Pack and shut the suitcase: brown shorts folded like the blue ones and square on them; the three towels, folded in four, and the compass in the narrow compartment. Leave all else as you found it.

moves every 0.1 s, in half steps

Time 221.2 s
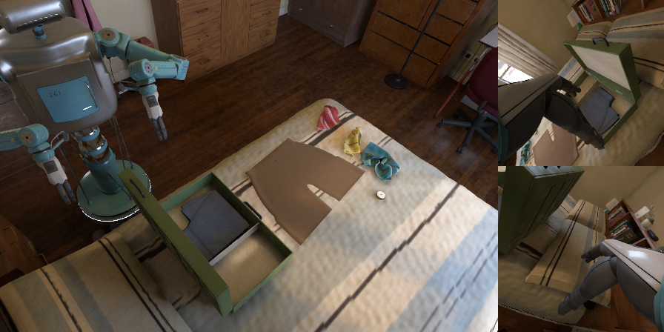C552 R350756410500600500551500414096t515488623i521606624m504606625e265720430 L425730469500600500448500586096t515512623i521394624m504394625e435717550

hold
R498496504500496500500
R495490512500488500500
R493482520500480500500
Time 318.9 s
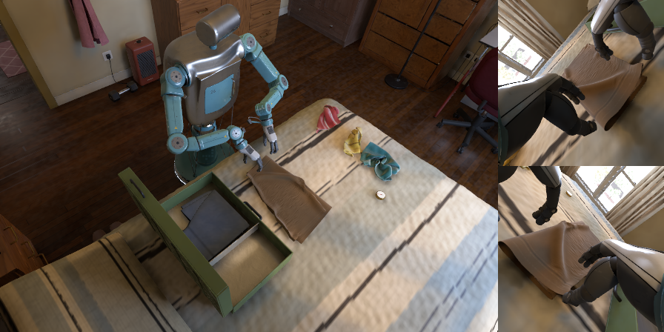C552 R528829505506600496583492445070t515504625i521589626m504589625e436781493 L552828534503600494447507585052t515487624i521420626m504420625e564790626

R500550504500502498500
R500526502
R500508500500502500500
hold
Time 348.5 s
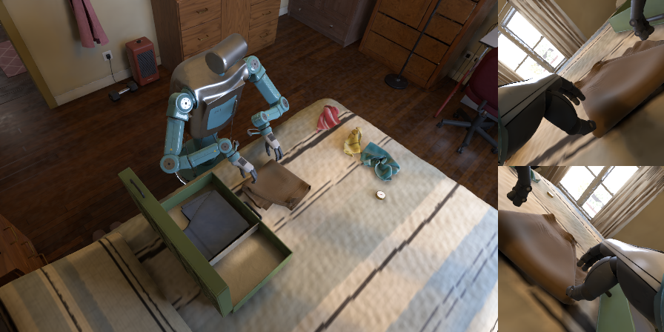C552 R524835487521597485578474443047t515516624i521578625m504578625e426813489 L558835525517597481435526571047t515485624i521422626m504422625e570819612

R500502500
hold
R500502500 L500502500500498500500
R500516502500494500500 L500518502
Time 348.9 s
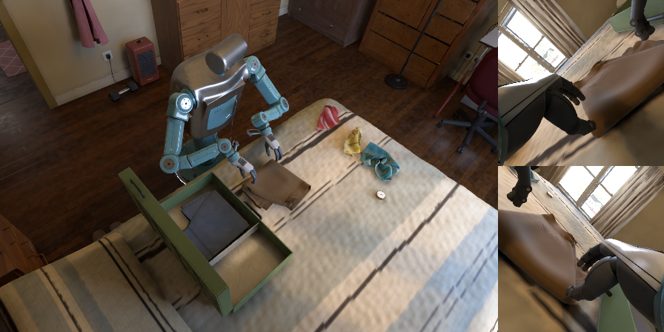C552 R524835487521596485578474443047t515516624i521578625m504578625e426813489 L558835525517597481434526571047t515485624i521422626m504422625e569819612

R500532504500490502500 L496534502500496500500
R500540506500488502500 L496540502
R500540506500488500500 L494540502500498500500e492508508
R500540506500486500500 L496540502500496498500e494508508
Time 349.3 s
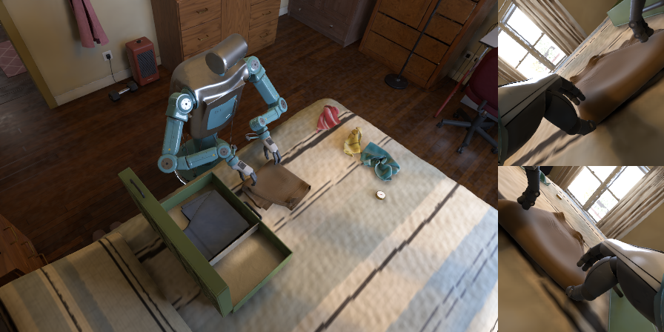C552 R524844488522597487583474451047t515516624i521578625m504578625e423814490 L557844526518597482432526569047t515485624i521422626m504422625e567822614

R500538504500488500500 L496538502500496498500
R500524502502492500500 L496524502
hold
R500500500
Li500499500
hold
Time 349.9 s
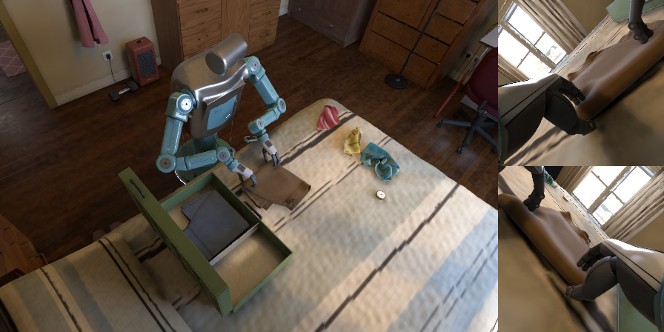C552 R524848489522597488585475455047t515516624i521578625m504578625e421814491 L557848526519596482432526568048t515485624i521422626m504422625e566823615

L500502500
R500502500 L500504498i500500499m501500500
R502504500
L500502500
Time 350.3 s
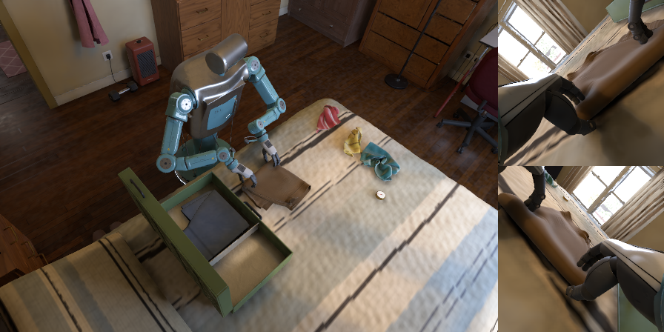C552 R524848489522597488585475455047t515516624i521578625m504578625e421814491 L557848526519596482432526568048t515485624i521422625m505422625e566823615

R500502500 L502502500
R500502500 L502504500
R500504498 Li500500501
Lm499500500
R500506498
Rt500499500
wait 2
Rt500505500i500495500m500495500 Lt500495500i500506500m500505500
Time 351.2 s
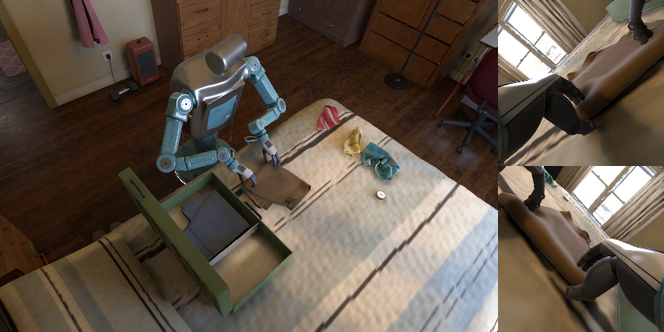C552 R524848489522597489585475455047t515516624i521578625m504578625e421814491 L557848526519597482432526568048t515485624i521422626m504422625e566823615

hold
Ri500495500 Li500506500m500505500
R502504500t500504500i500495500m500496500 L500504500t500496500i500506500m500505500
Rt500504500i500495500m500496500 Lt500496500i500507500m500505500
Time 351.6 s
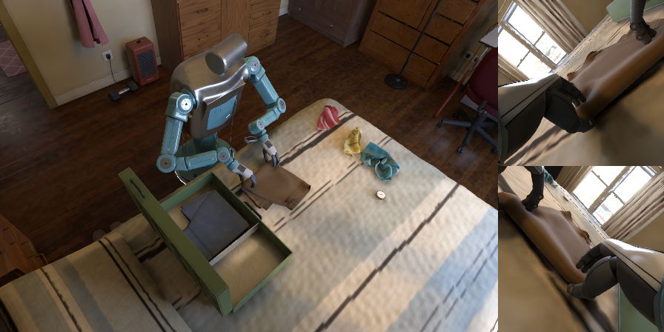C552 R524849489522597489585475455036t515520624i521571625m504572625e421814491 L557849526519596482432526568037t515479624i521428626m504427626e566823615

Rt500504500i500495500m500496500 Li500507500m500505500
Rt500504500i500495500m500495500 Lt500496500i500507499m500506499
R500504500t500504500i500495500m500495500 Lt500496500i500508499m500506499
Rt500504500i500495500m500495500 L500504500t500496500i500508499m500506500
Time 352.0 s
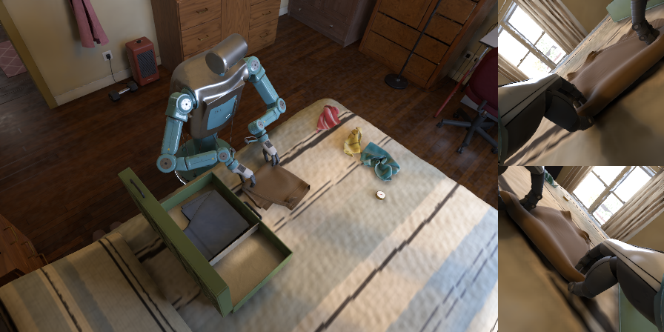C552 R524849489522597488585475455027t515524624i521566626m504567625e421815491 L557849526519596482432526568028t515476624i521434626m504433625e566823615

R500504498t500504500i500494500m500495500 Lt500495500m500505500
Rt500505500i500494500m500495500 L500504500t500495500i500502500m500505500
Rt500505500i500494500m500495500 Lt500494499m500507499
R500506500t500505500i500493500m500494500 L500506500t500493499
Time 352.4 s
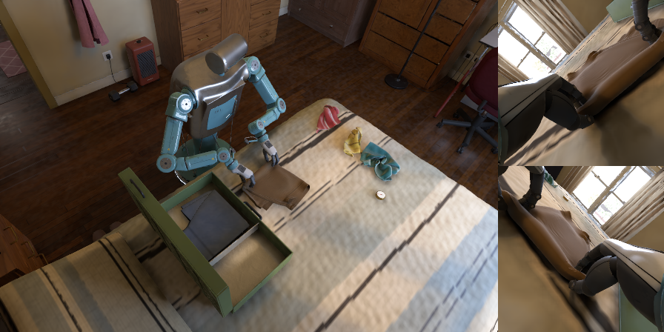C552 R524849489523597488585475455018t515528625i521560626m504562626e421815491 L557849526519596481432527568024t516474625i522435626m504436626e566823615

Rt500505500i500493500m500494500 Lm500505499
R500504500t500506500i500492499m500494499 L500504500t500495499i499506498
Rt500506499i500490498m500493499 Lt500488497i499511497m501506497
R500506500t500503499i500495498m500493499 Lt501481494i499516495m501509496
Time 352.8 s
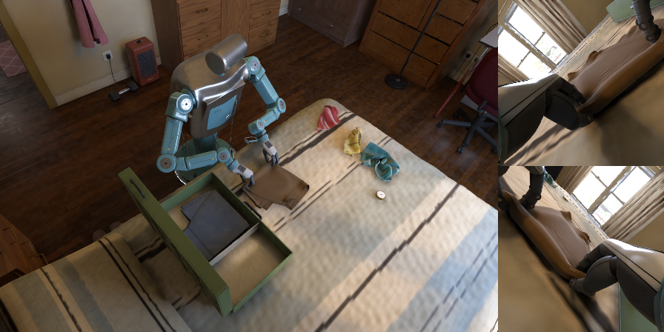C552 R525849489523597488585474455011t516530625i521555627m504557626e421815491 L557849526519596481432527568016t516469624i521438625m504437626e566823615

Rm500493499 Lt501481494i499515495
Rm500493499
Rt500510498i499492498m501496498 Lm500506498
Rt501518495i499488496m501494496 L500506502t501488496i500511496
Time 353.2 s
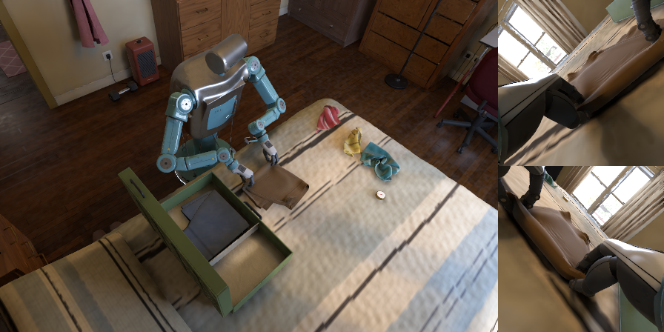C552 R525849489523597488585474455010t516530625i521554626m504555626e421815491 L557849526519596481432527568008t516463622i520441625m504440625e566823615

R498508500t502524492i499484494m501493495
Rm500492496 Li500512496m500506498
Ri498485494 Lt501487496m500507498
Rm500493497
Li499512496
Lt501486495i499513495m501507497
Rm501492497 Lm501508497
Ri498485494
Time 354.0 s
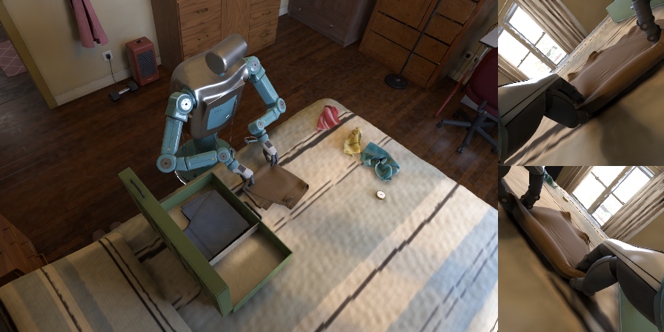C552 R525849489523597488585474455006t516532625i522552626m504554626e421815491 L557849526519596481432527568007t516463623i521442625m504441625e566823615

hold
Rt501522492
Rt501523492m500492496
hold
hold
R498506500
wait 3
R498508500
hold
L500504500
hold
hold
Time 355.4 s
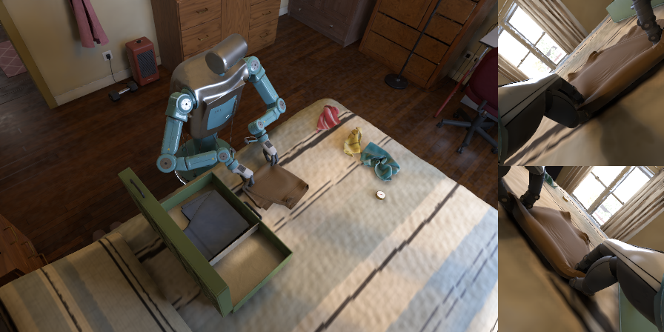C552 R525849489523597488585474455006t516531625i523551626m504554626e421815491 L557849526519596481432527568007t516463623i521442625m504441625e566823615

R500496498 L502494500
R502484496 L504482498502500502500
R504468496500502502500 L506468496
R506456494 L506456494
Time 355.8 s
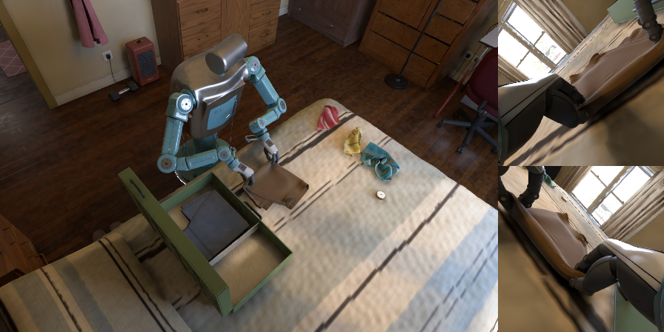C552 R525844488522597488585475454005t516532625i523551626m504553625e422814490 L558844525518597482431526568006t516463623i521443625m504442625e566822613

R508450494498502500500 L506450494
R506450494 L508450492
R508450492500502500500 L508452492e513478479
R510452491 L510452491i500512496
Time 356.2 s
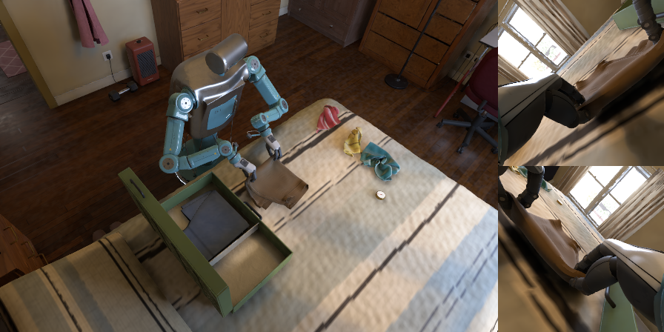C552 R527834487522597487584474453005t516532625i523551626m504553625e426811487 L559834523518597482432526568005t516463623i521443625m504443625e568819609

R512452491500504500500 L512452491
R513452489 L513452489
R513452489500504500500 L513450489t501485495
R511454489 L513452489i498512495m500507497
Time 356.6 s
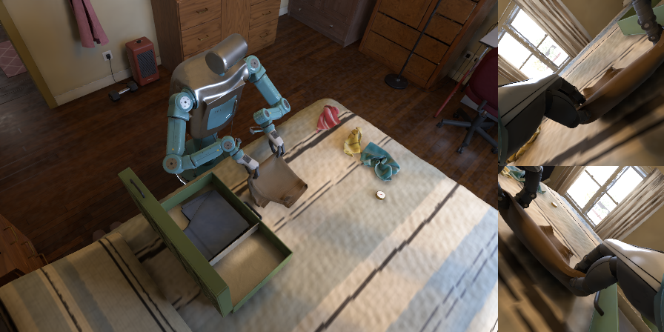C552 R529825485522597487583474451005t516532625i523551626m504553625e431809485 L562825521518597482431525568005t516463623i522444625m504443625e570815604

R511452489500504500500 L512452491
R512454491 L510454491i499513495
R510462493500502502500e525480485 L510462491
R506470492 L508470492e511480485
